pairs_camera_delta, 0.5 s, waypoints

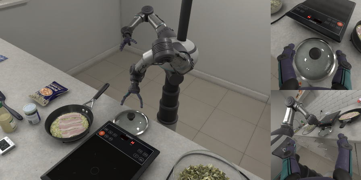R -42 -263 1283, 10 66 -74, -91 36 20, 83, tips 0 -50 96, 8 49 97, -8 49 97. L -17 70 1027, -15 96 -22, -98 -12 13, 83, tips 0 48 96, 8 -47 96, -8 -47 97. Camera 797, 1 -79 -61

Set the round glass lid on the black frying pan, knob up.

R: position x=+0 y=+0 z=+0 | L: position x=-1 y=+33 z=+15 rotation rx=+0.0 ry=+0.1 rz=+0.0 grip=-25 thumb thumb_x=+0 thumb_y=-14 thumb_z=+0 index index_x=+0 index_y=+15 index_z=+0 middle middle_x=+0 middle_y=+14 middle_z=+0
